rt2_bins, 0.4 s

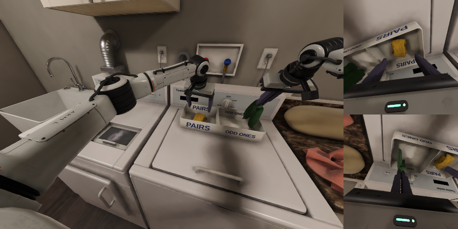R 743 -153 1115, 55 11 -83, -19 98 0, 3. L 719 113 1044, 44 -4 -90, 10 99 0, 100. Base. Camera 152 35 1363, 76 33 -56, 40 -92 0

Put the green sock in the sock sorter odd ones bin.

0 132 146 82 128 128 128 255 100 145 165 128 128 128 56 128 128 128
